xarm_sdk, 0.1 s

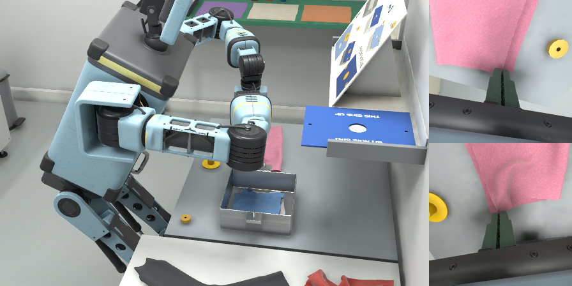R 379 11 43, 0 0 -100, 100 4 0, 2. L 366 272 43, 0 0 -100, -100 -5 0, 2. Base. Camera 498 -1455 1041, -13 84 -53, 99 13 -2
right.set_servo_cartesian([379.2, 10.9, 43.3, -179.9, 0.0, 92.2])
right.set_gripper_position(12)
left.set_servo_cartesian([366.2, 271.9, 43.4, 179.9, -0.1, -87.0])
left.set_gripper_position(14)
base.move(0.0, 0.0, 0.0)

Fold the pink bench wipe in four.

right.set_servo_cartesian([379.2, 10.9, 32.3, -179.9, -0.1, 92.2])
right.set_gripper_position(0)
left.set_servo_cartesian([365.2, 271.5, 32.4, 179.8, -0.1, -87.0])
left.set_gripper_position(40)
